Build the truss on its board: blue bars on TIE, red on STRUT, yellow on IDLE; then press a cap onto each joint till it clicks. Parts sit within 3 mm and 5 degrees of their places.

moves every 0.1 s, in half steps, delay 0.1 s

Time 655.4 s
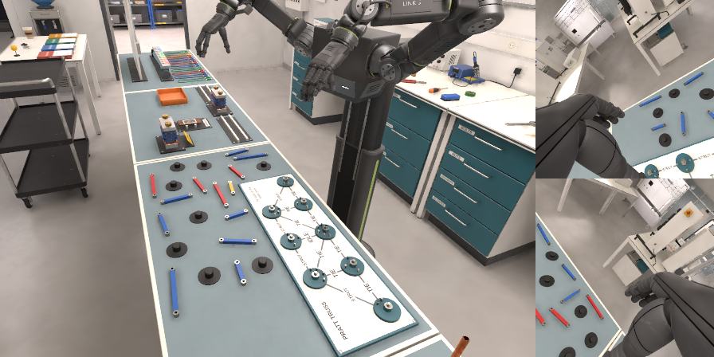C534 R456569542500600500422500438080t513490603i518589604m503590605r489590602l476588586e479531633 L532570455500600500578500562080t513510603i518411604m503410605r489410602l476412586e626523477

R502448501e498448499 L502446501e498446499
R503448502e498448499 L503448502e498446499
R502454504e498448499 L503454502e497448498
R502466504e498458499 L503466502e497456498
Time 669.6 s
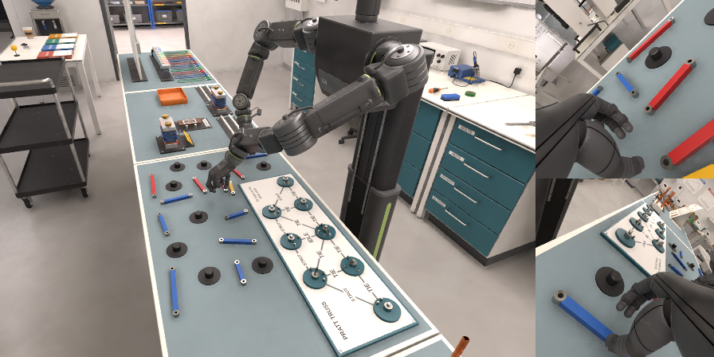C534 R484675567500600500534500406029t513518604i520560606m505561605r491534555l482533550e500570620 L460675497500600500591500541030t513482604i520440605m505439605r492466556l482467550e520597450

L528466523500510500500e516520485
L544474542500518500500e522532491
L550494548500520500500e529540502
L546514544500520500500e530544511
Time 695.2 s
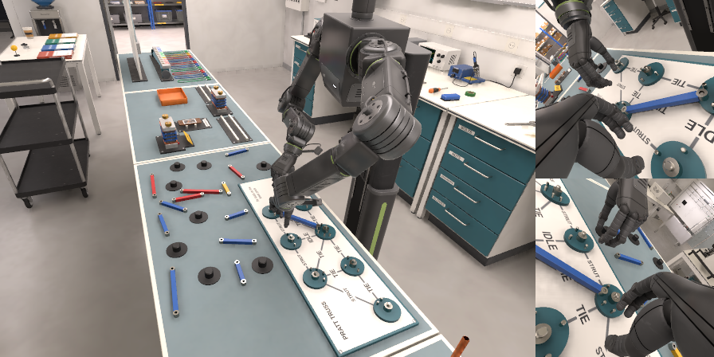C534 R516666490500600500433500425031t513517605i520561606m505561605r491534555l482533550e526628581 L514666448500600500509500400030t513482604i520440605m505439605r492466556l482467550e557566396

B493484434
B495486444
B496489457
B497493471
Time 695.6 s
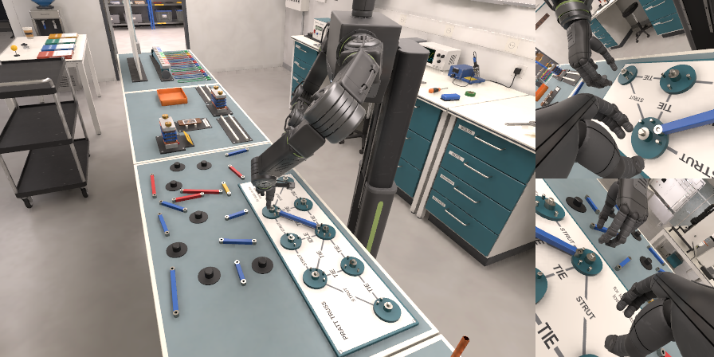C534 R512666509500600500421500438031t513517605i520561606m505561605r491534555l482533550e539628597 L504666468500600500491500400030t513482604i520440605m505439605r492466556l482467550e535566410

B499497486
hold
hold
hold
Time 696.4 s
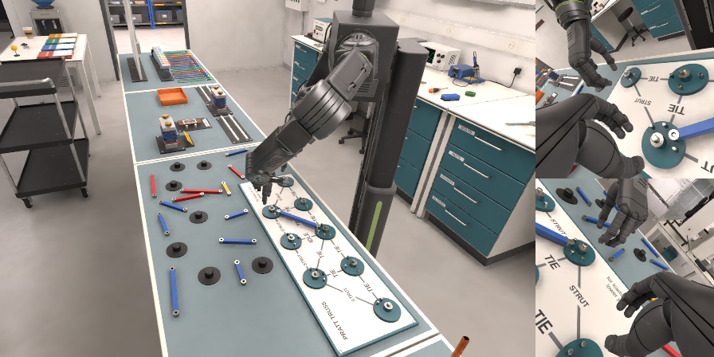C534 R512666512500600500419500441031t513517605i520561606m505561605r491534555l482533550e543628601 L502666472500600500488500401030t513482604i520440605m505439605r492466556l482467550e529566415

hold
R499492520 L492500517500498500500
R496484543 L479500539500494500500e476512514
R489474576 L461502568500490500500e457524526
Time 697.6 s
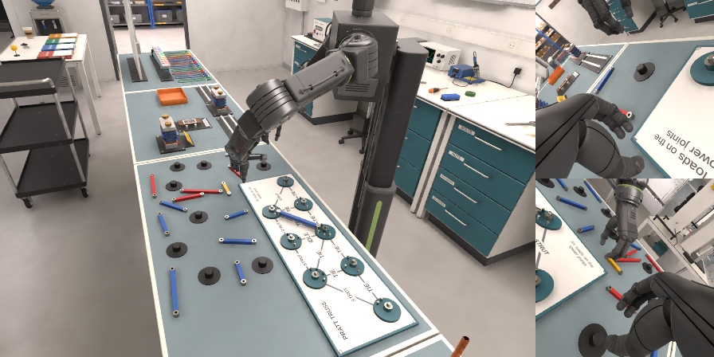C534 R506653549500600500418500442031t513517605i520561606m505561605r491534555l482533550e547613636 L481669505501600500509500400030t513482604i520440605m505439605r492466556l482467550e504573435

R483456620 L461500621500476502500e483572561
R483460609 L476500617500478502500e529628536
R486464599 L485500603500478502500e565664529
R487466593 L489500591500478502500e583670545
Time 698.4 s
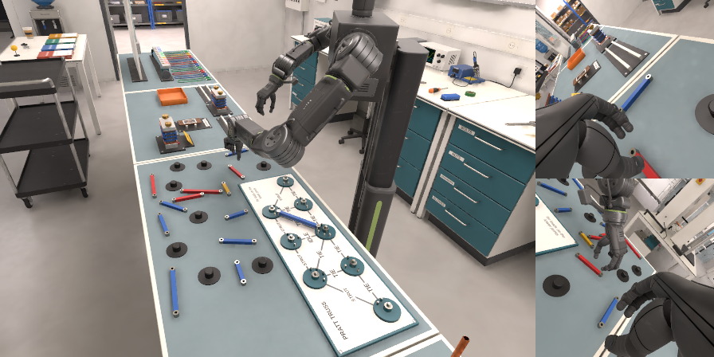C534 R500639587500600500418500443031t513517605i520561606m505561605r491534555l482533550e561579662 L472669544500600501534501406030t513482604i520440605m505439605r492466556l482467550e513611458

R483460609 L498502626498476500500e560564661
R485464593 L497502622498478502500e551538658
R490472568 L497510607499482504500e540518640
R492482546 L498520587499486504500e531504615
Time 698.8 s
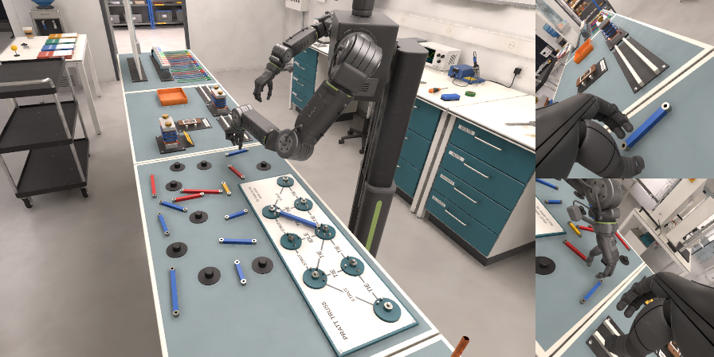C534 R496632609500600499418499443031t513517605i520561606m505561605r491534555l482533550e570564665 L470669569501600500549499413030t513482604i520440605m505439605r492466556l482467550e523624484

R497490523 L500530557500490502500
L502530530
L503522510
L502510500
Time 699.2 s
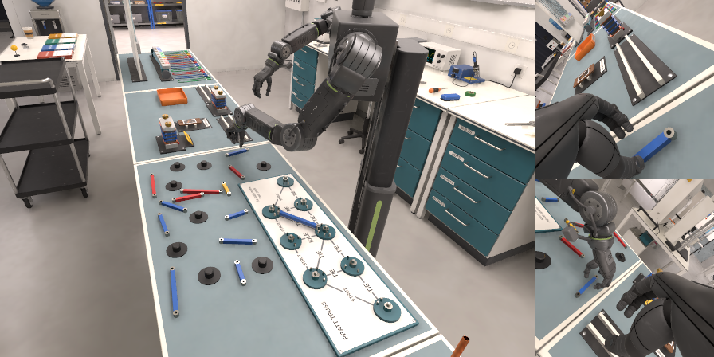C534 R495630614500600499418500443031t513517605i520561606m505561605r491534555l482533550e572560666 L470674579501600500554500416030t513482604i520440605m505439605r492466556l482467550e527625500

L502502498
hold
hold
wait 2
R503498493 L501498496
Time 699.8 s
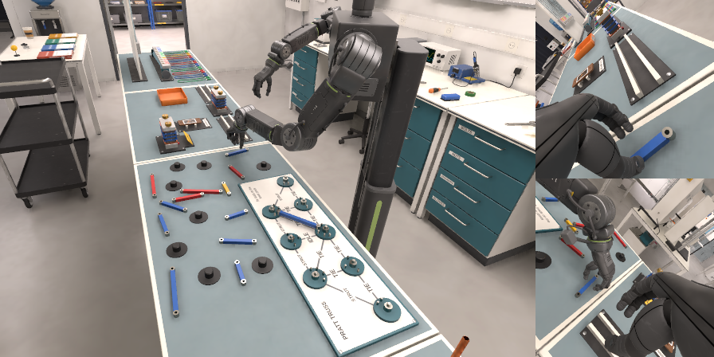C534 R495630614500600500418500443031t513517605i520561606m505561605r491534555l482533550e572560666 L470675579500600500554500416030t513482604i520440605m505439605r492466556l482467550e528625500

R503498492
hold
hold
hold
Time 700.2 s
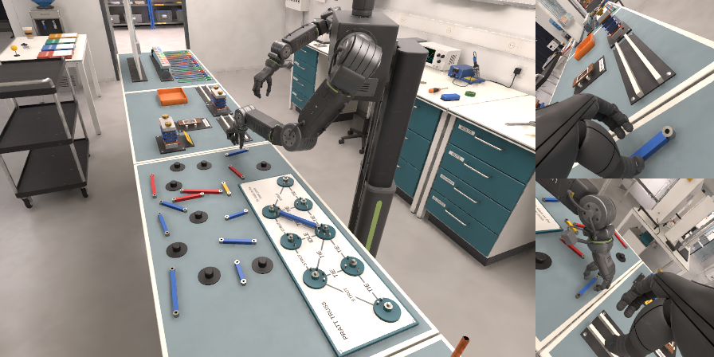C534 R495630613500600500418500443031t513517605i520561606m505561605r491534555l482533550e572560666 L470675579500600500554500416030t513482604i520440605m505439605r492466556l482467550e528625500

L502516498
L502532498e492496501
L503542495e490494501
L501536496500502502500e490494499
L501522496
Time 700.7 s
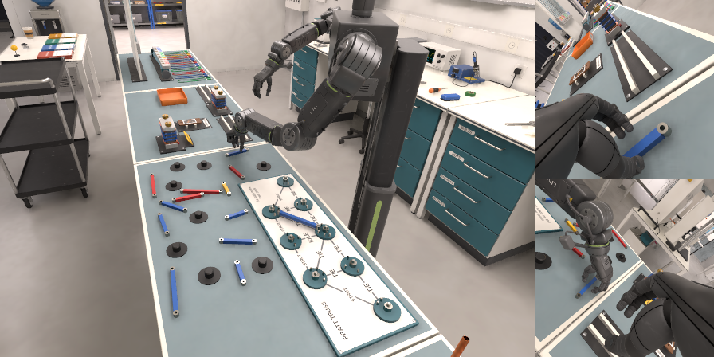C534 R495630613500600500418500443031t513517605i520561606m505561605r491534555l482533550e572561666 L470679579500600500554500416030t513482604i520440605m505439605r492466556l482467550e527624500

hold
L502502498500500500500
hold
hold
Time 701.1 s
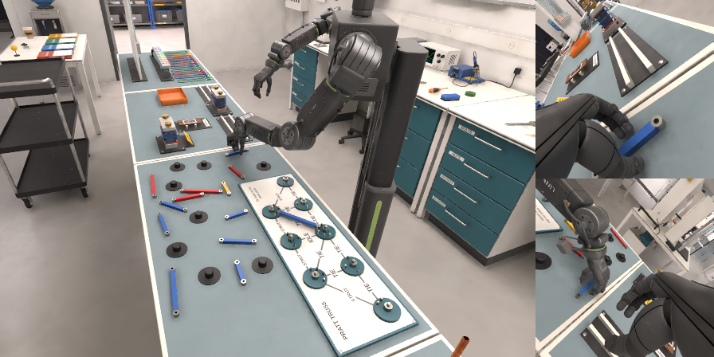C534 R495630613500600500418500443031t513517605i520561606m505561605r491534555l482533550e572560666 L470683578500600500553500415030t513482604i520440605m505439605r492466556l482467550e526624500

Lt500494500i498506500m498506500
Lt501487500m498507500
Lt501487500i499505501m498507500
Lt501486499i500506500m500508499
Li500506500m500508499
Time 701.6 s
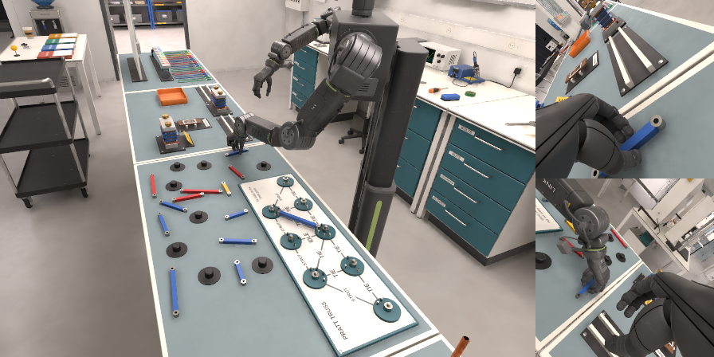C534 R495630613500600500418500443031t513517605i520561606m505561605r491534555l482533550e572560666 L470683578500600500553500415015t514473605i518445605m503445605r492466556l482467550e526624500

Li499508499m500509498
Lt501490497i499508498m500509497
L502498498t501485495i499509497
Lt501480493
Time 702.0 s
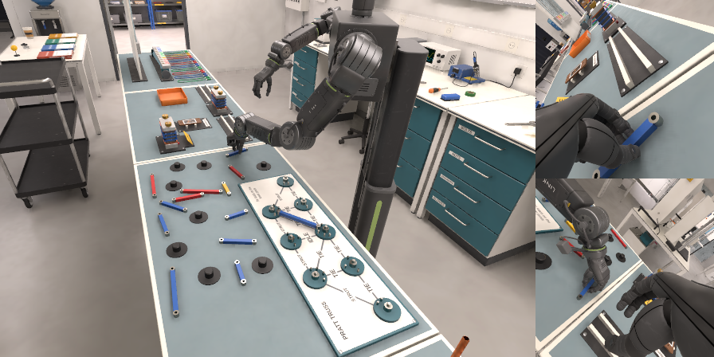C534 R495630613500600500418500443031t513517605i520561606m505561605r491534555l482533550e572560666 L470683578500600500553500415008t514470605i518448606m503450606r492466556l482467550e526624500

Lt500477491
Lt500477491
Lt499476490
hold
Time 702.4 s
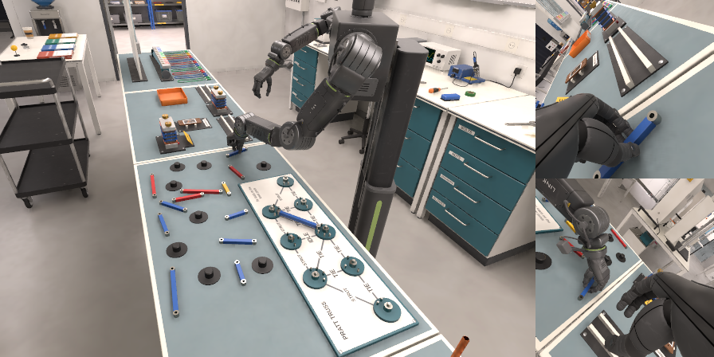C534 R495630613500600500418500443031t513517605i520561606m505561605r491534555l482533550e572560666 L470683578500600500553500415006t514467605i518447606m503449606r492466556l482467550e526624500

L502494498
L502476498500502500500
L505454493500506500500
L518432473500518500500e487504449
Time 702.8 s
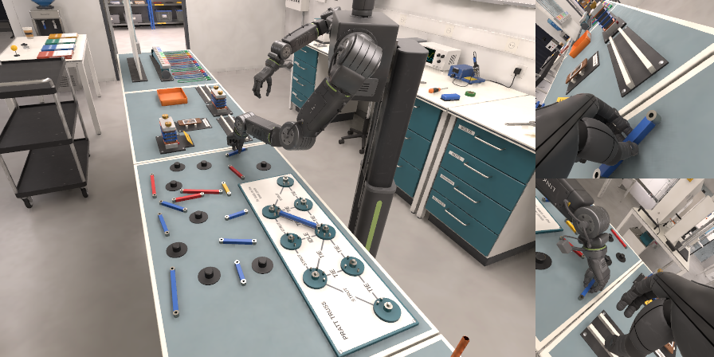C534 R495630613500600500418500443031t513517605i520561606m505561605r491534555l482533550e572560666 L470681578500600500553500415006t514466605i518446606m502448606r492466556l482467550e526624500

L535424447500530500500e486506419
L553442418500542500500
L566468398500548500500
L571490389500550498500
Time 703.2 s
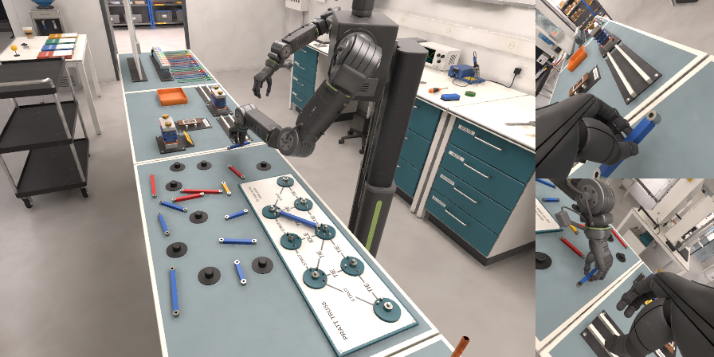C534 R495630613500600499418500443031t513517605i520561606m505561605r491534555l482533550e572561666 L474670571499600500540500408006t514466605i518446606m502448606r492466556l482467550e525625488

L573498388500550498500
L569500393500550498500
L568500395500550498500
L564500398500550498500
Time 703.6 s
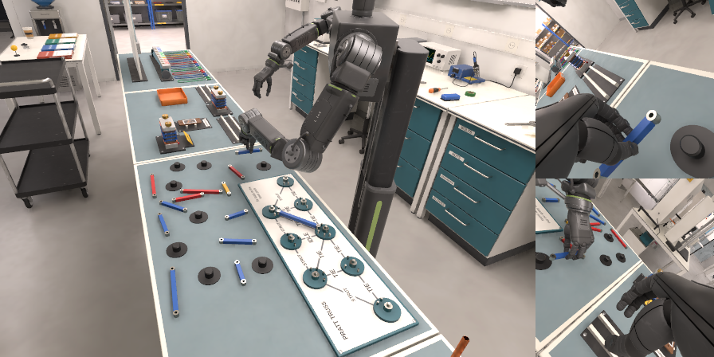C534 R495630613500600500418500443031t513517605i520561606m505561605r491534555l482533550e572560666 L486669553499600500512500401006t514466605i518446606m502448606r492466556l482467550e528625468

L564500400500550498500e502460403
L564502400500548498500e501456407
L562502400500548498500
L562500400500548498500
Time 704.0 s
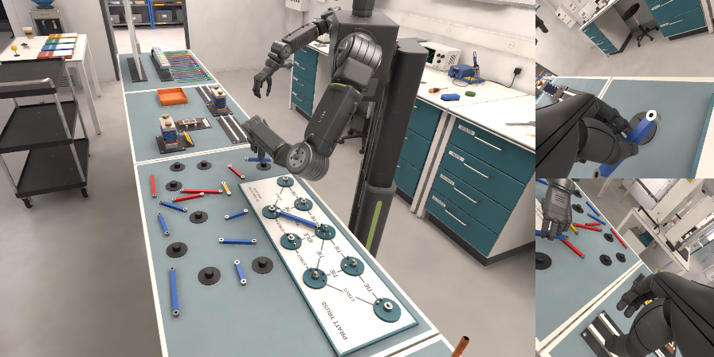C534 R495630613500600499418500443031t513517605i520561606m505561605r491534555l482533550e572560666 L497669536499600500483500402006t514466605i518446606m502448606r492466556l482467550e530620451

L563500402500550498500
L563500402500550498500
L563502402500550498500
L563500402500550498500
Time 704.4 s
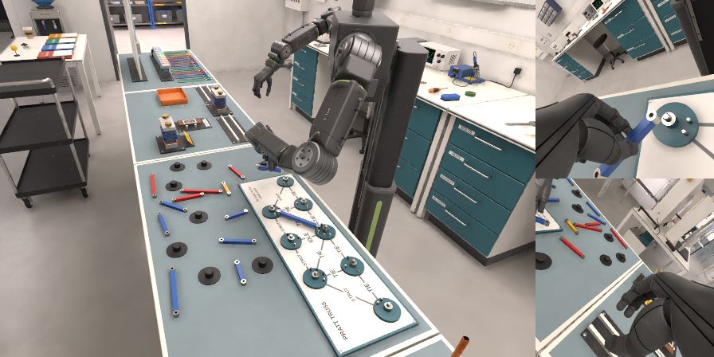C534 R495630613500600500418500443031t513517605i520561606m505561605r491534555l482533550e572561666 L508669520499600500455500411006t514466605i518446606m502448606r492466556l482467550e533612438

L565502402500550498500
L564500400498550498500
L566500398498548498500
L568500395498548498500
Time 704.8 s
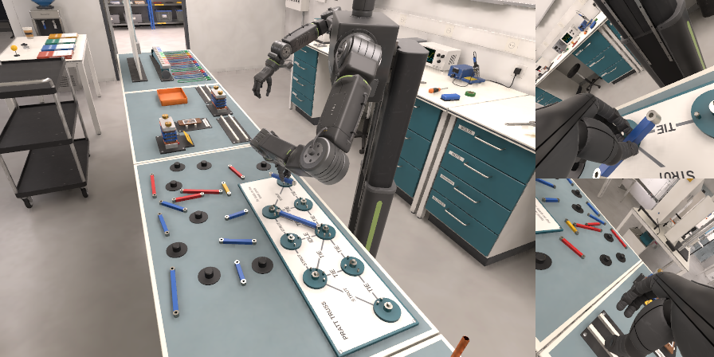C534 R495630613500600500418500443031t513517605i520561606m505561605r491534555l482533550e572561666 L518669503500600501431500427006t513466605i518446606m502448606r492466556l482467550e537604428

L569502393500550498500
L573502388500550498500
L573502386500548498500
L569504391500544500500
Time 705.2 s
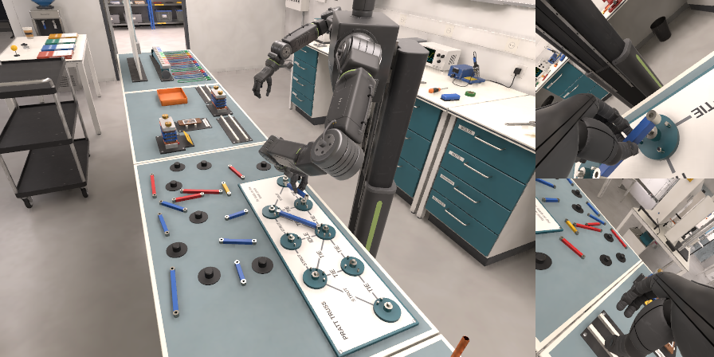C534 R495630613500600500418500443031t513517605i520561606m505561605r491534555l482533550e572561666 L528669487500600500415500447006t513466605i518446606m502448606r492466556l482467550e542594419

L561510404500536500500
L545520431498526500500
L529526460498516498500
L514520482
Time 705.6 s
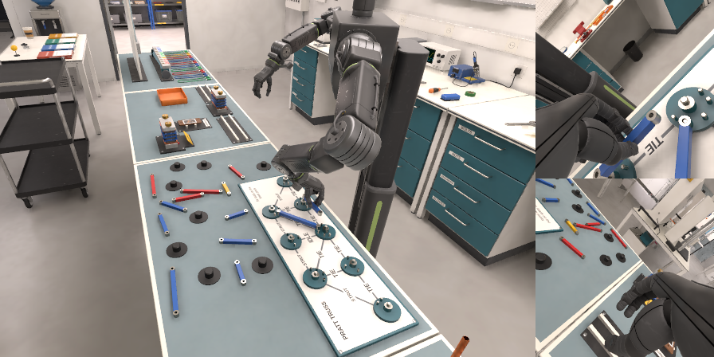C534 R495630613500600500418500443031t513517605i520561606m505561605r491534555l482533550e572561666 L540670468500600500404500471006t513466605i518446606m502448606r492466556l482467550e547584413

hold
L502502498
hold
hold
hold
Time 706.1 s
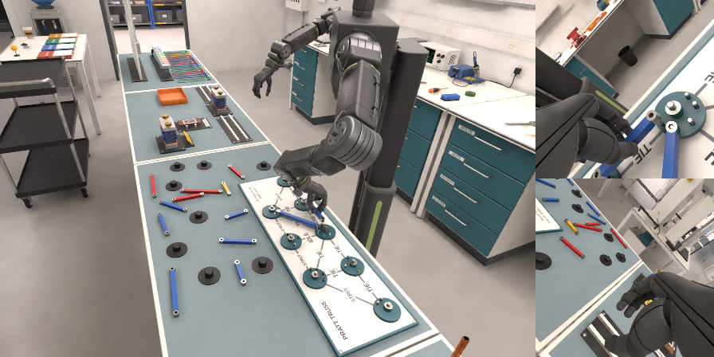C534 R495630613500600500418500443031t513517605i520561606m505561605r491534555l482533550e572561666 L542673466501600500403501474006t513466605i518446606m502448606r492466556l482467550e547585413

hold
L502500502
hold
L502500502
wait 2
L499502496506500497500
L499504494509498495500
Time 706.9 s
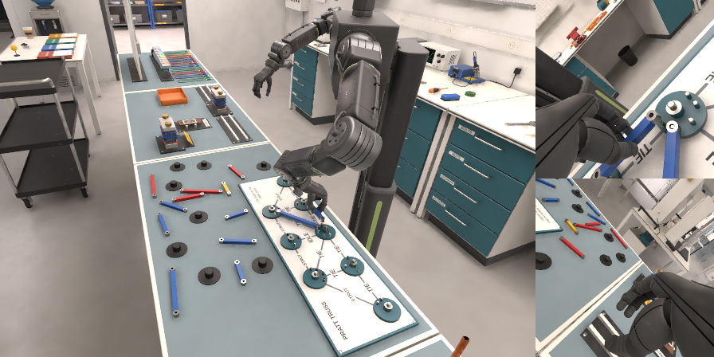C534 R495630613500600500418500443031t513517605i520561606m505561605r491534555l482533550e572561666 L542673466501600500403501474006t513466605i518446606m502448606r492466556l482467550e547585413

L499504494
L500504498
L502506500
L502508500
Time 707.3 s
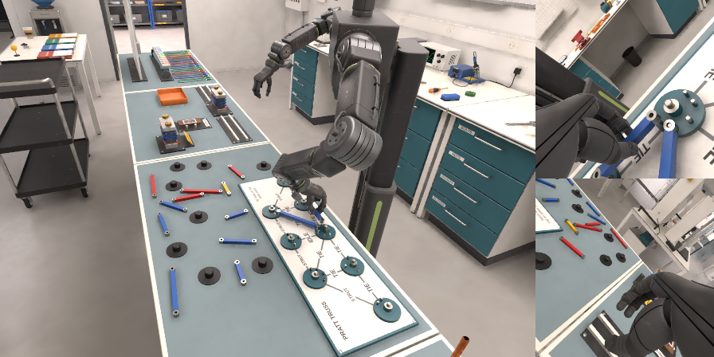C534 R495630613500600500418500443031t513517605i520561606m505561605r491534555l482533550e572561666 L541674466503600504404504473006t513466605i518446606m502448606r492466556l482467550e547585413

L502510500
L502512500
L502516500
L502520500
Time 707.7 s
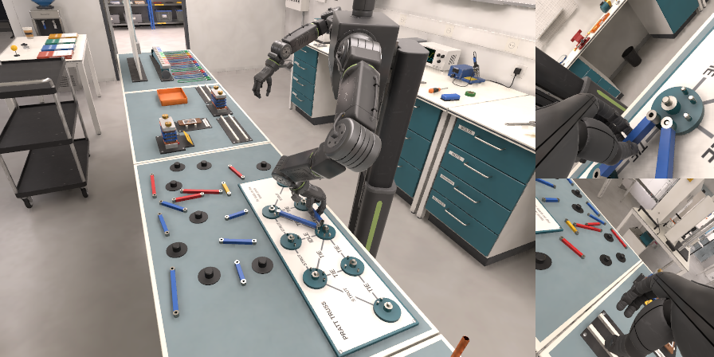C534 R495630613500600500418500443031t513517605i520561606m505561605r491534555l482533550e572561666 L541676466503600504404504474006t514466605i518446606m502448606r492466556l482467550e547586414

hold
hold
L502502500
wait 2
L502500500t497498499i500508498m501507497
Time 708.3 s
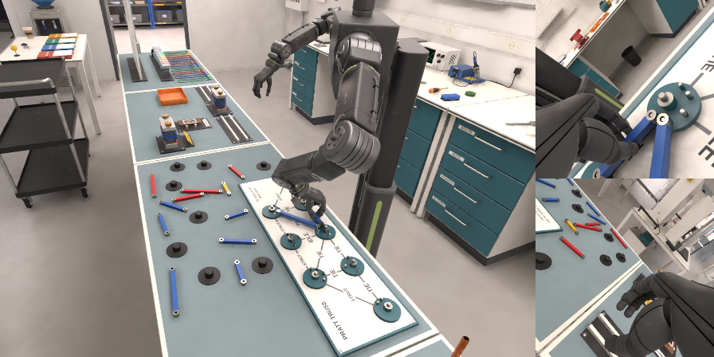C534 R495630613500600500418500443031t513517605i520561606m505561605r491534555l482533550e572561666 L541678466503600504404504474006t514466605i518446606m502448606r492466556l482467550e547588415

Lt499499499i500503499m500503499
Lt500500499i500499500m500499500
Lt500499500i500498500m500498500
L500498500t500501500i500497500m500497500
L502494500i499497500m499497500
L500476500t500507500i499495500m500495500
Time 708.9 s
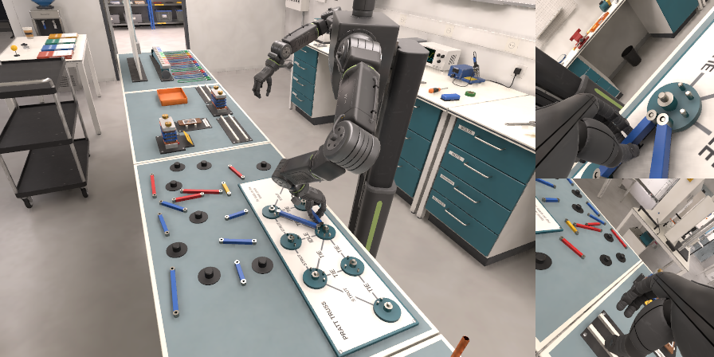C534 R495630613500600500418500443031t513517605i520561606m505561605r491534555l482533550e572561666 L541678466503600504404504474011t514468605i518444606m502446606r492466556l482467550e547588415

L495460507500498500500t500513499i500492499m501491499
L474452530500494500500i502495499m502493499
L449456556500492500500t499508499i502499499m502497499e470516514
L426470577500490500500t499504500i502502500m502501500e446536530
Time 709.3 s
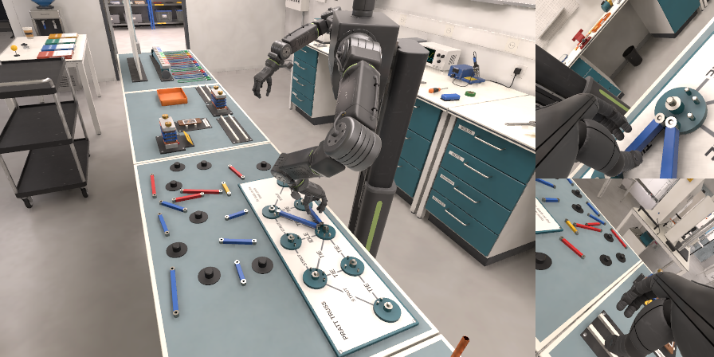C534 R495630613500600500418500443031t513517605i520561606m505561605r491534555l482533550e572561666 L540673467503600504404504472028t513478604i518437606m503438606r492466556l482467550e547585414

L414484589500488500500e425542543
L410496592498486500500e413540553
L408498594498486502500e405530558
L410498594498486502500e402520563
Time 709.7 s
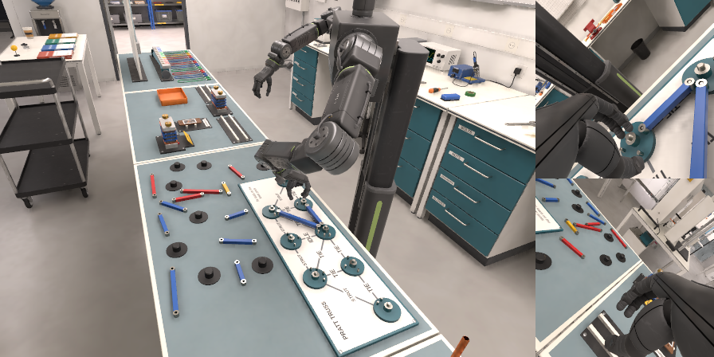C534 R495630613500600500418500443031t513517605i520561606m505561605r491534555l482533550e572561666 L526669481503600503406504466031t513482604i520439606m505439605r492466556l482467550e536592420

L410498594498486502500e401508567
L410498594498484502500e399498573
L408498592498484502500e408498578
L408498592498484502500e423504582
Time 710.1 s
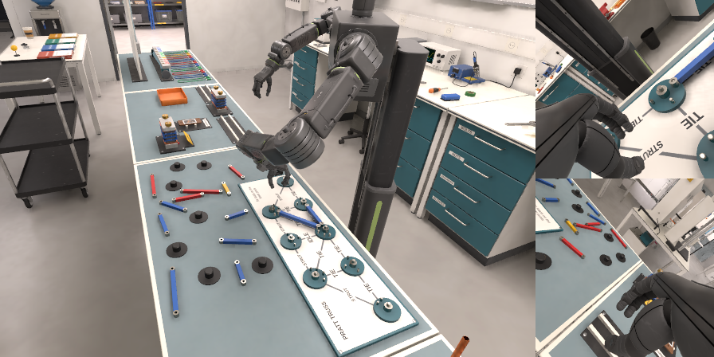C534 R495630613500600500418500443031t513517605i520561606m505561605r491534555l482533550e572560666 L510669498502600502409503458030t513482604i520439606m505439605r492466556l482467550e518594432

L408498594500486502500e434510586
L412498593500486502500e436504592
L410498594499486504500e439500598
L410498592499486504500
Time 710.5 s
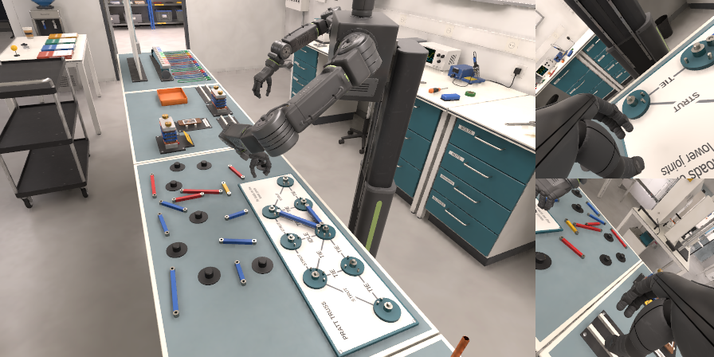C534 R495630613500600500418500443031t513517605i520561606m505561605r491534555l482533550e572560666 L494669514502600501414502450030t513482604i520439606m505439605r492466556l482467550e505595447

L412500589499486504500
L423510580500488502500
L439520567500490502500e474502601
L460530544e485504579
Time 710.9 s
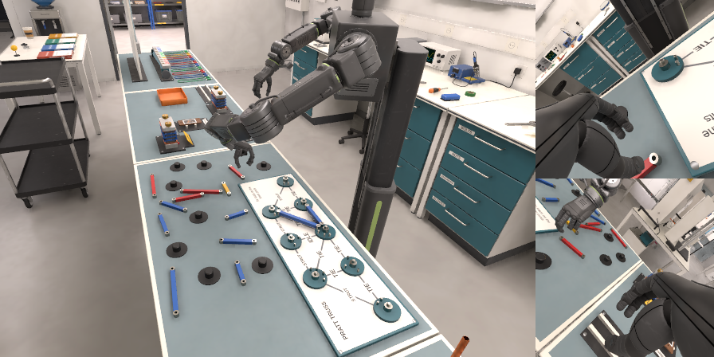C534 R495630613500600500418500443031t513517605i520561606m505561605r491534555l482533550e572560666 L478669530501600500418500443030t513482604i520439606m505439605r492466556l482467550e497596465

L479532521
L493524505
hold
hold
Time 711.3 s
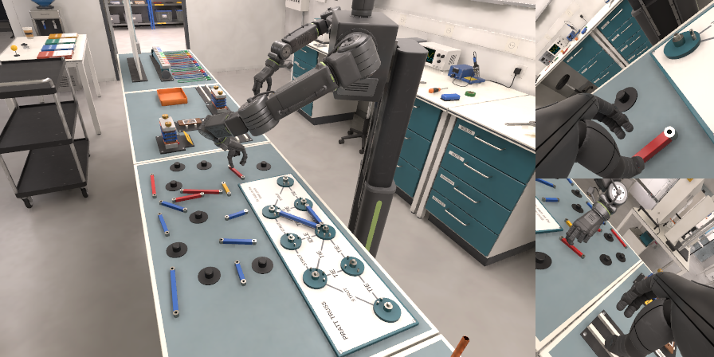C534 R495630613500600500418500443031t513517605i520561606m505561605r491534555l482533550e572560666 L473674536500600500419500441030t513482604i520439606m505439605r492466556l482467550e496597476

hold
hold
hold
hold
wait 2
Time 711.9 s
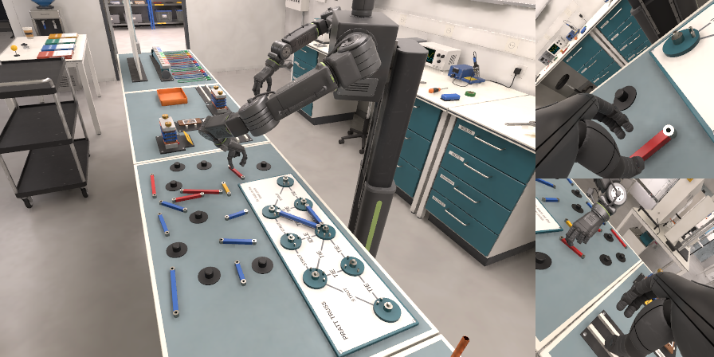C534 R495630613500600500418500443031t513517605i520561606m505561605r491534555l482533550e572560666 L472675536500600500419500441030t513482604i520439606m505439605r492466556l482467550e496597476

L503516495
L503534495
L504542497
L504538497
L504522497
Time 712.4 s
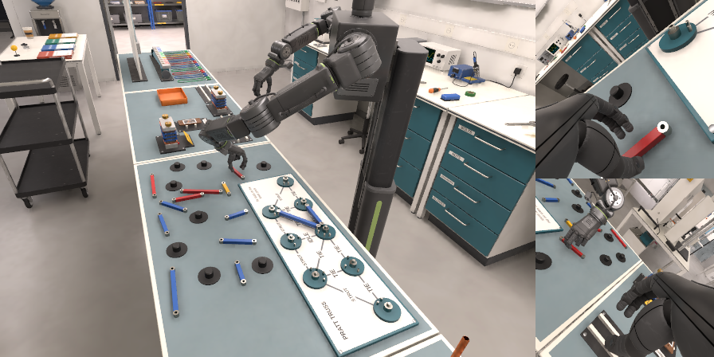C534 R495630613500600500418500443031t513517605i520561606m505561605r491534555l482533550e572560666 L473679535500600500419500441030t513482604i520439606m505439605r492466556l482467550e497599478

hold
hold
hold
hold
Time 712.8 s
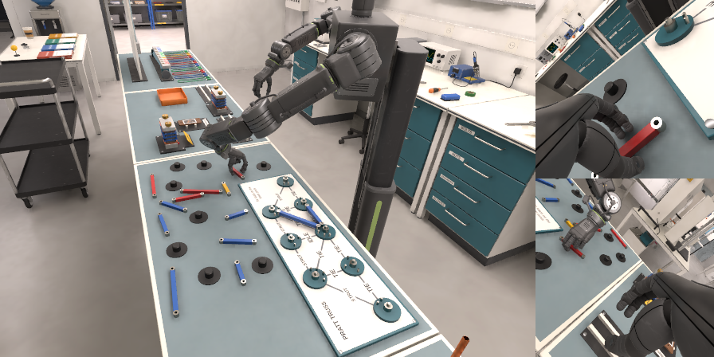C534 R495630613500600500418500443031t513517605i520561606m505561605r491534555l482533550e572560666 L473682535500600500419500441030t513482604i520439606m505439605r492466556l482467550e498601480

Lt501494500i498505500m498505500
Lt501486500i499505501m498507500
Lt501486500i499505501m498508500
Lt501486499i499507500m500508499
Li499509498m500509498
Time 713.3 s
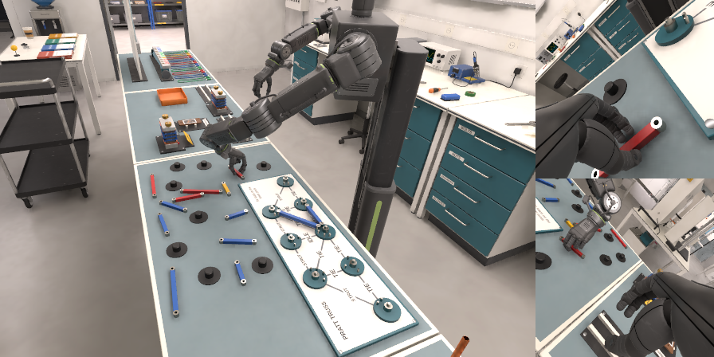C534 R495630613500600500418500443031t513517605i520561606m505561605r491534555l482533550e572560666 L473682535500600500419500441018t513475605i519443606m503444606r492466556l482467550e498601480

Lt501493499i499510498m501509498
Lt501489497i499511497m501509497
Lt500485494i499511496m501509496
L502500498t499483494i499512496
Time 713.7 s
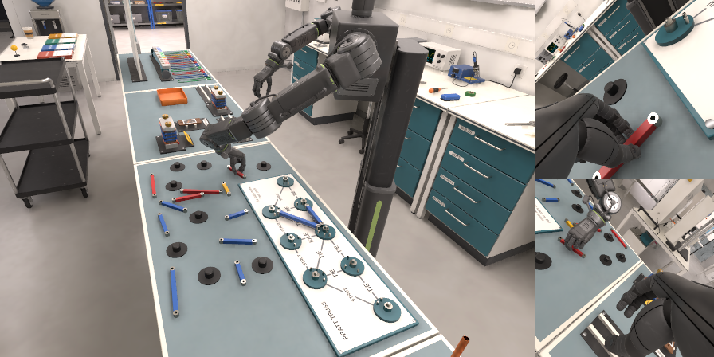C534 R495630613500600500418500443031t513517605i520561606m505561605r491534555l482533550e572560666 L473682535500600500419500441007t514470606i518449606m503451605r492466556l482467550e498601480

Lt499481493
Lt499478491i500511496
hold
hold
